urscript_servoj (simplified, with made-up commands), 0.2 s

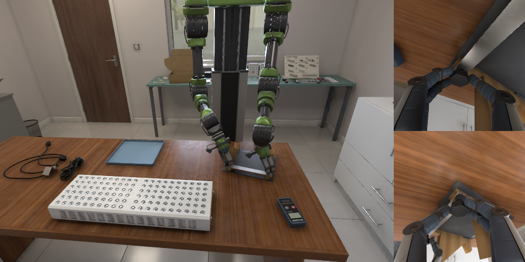R joints -9 -1 90 26 -53 167, 497 -72 57, -10 30 -95, -94 -34 0, 26, tips 0 -25 145, 12 17 146, -12 20 147. L joints -18 32 44 0 -112 31, 569 116 54, 11 32 -94, -98 -10 -15, 28, tips 0 25 145, 12 -20 147, -12 -21 147. Torso joints 697. Base. Camera 1424 -205 704, -89 -2 -45, -1 100 -3
right: servoj([-0.1577, -0.0094, 1.5639, 0.4618, -0.9243, 2.9100])
right: rq_move(202)
right: set_thumb([0.000, -0.025, 0.145])
right: set_index([0.012, 0.017, 0.146])
right: set_middle([-0.012, 0.020, 0.147])
left: servoj([-0.3064, 0.5641, 0.7742, -0.0063, -1.9466, 0.5406])
left: rq_move(198)
left: set_thumb([0.000, 0.025, 0.145])
left: set_index([0.012, -0.020, 0.147])
left: set_middle([-0.012, -0.021, 0.147])
set_torso([0.697])
set_base([0.000, 0.000, 0.0000])

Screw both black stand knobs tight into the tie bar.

right: servoj([-0.1382, 0.0493, 1.4978, 0.5911, -1.0447, 2.6545])
right: rq_move(191)
right: set_thumb([0.000, -0.028, 0.145])
right: set_index([0.012, 0.020, 0.146])
right: set_middle([-0.012, 0.023, 0.147])
left: servoj([-0.2783, 0.6159, 0.6835, 0.1129, -1.8995, 0.7419])
left: rq_move(189)
left: set_thumb([0.000, 0.027, 0.145])
left: set_index([0.012, -0.023, 0.146])
left: set_middle([-0.012, -0.024, 0.147])
set_base([0.000, 0.000, -0.0002])
